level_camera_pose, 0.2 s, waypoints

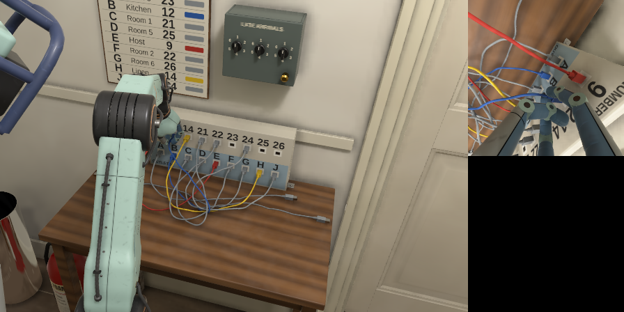R -161 702 1075, 9 91 41, 22 -42 88, 14, tips 0 25 111, 9 4 147, -9 5 148. Base. Camera 843, 3 57 82, 100 -6 0
R460676519509591541522458588014t500500500i500500500m500500500 B500500500

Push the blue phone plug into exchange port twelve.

R460676519509591541522458588001t500500497i492503496m511495494 B499500500
